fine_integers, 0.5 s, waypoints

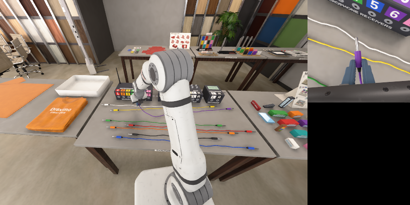R 607 182 932, 31 11 -94, 34 -94 0, 13. Base. Camera 6 139 1490, 73 -10 -68, -13 -99 0
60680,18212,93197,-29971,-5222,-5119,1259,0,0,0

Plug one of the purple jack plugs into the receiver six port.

61953,16213,93912,-31033,547,-5403,0,-19,0,1
